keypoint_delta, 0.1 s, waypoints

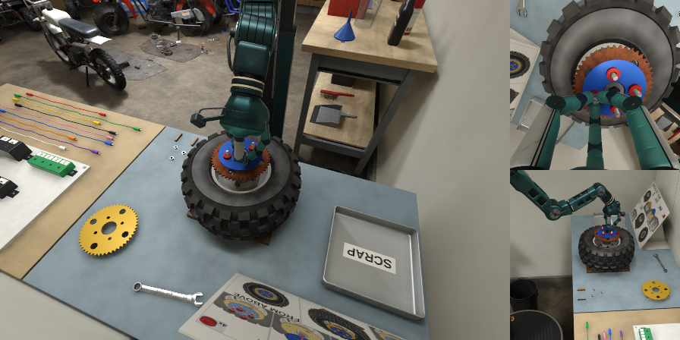R -17 397 372, -1 100 0, 26 0 97, 7, tips 0 -12 152, 10 6 151, -11 6 152. Base. Camera 615, 1 77 64, 100 -1 0

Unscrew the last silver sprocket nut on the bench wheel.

R499500501505501507501500494t500516490i480489487m520488486 B500500500
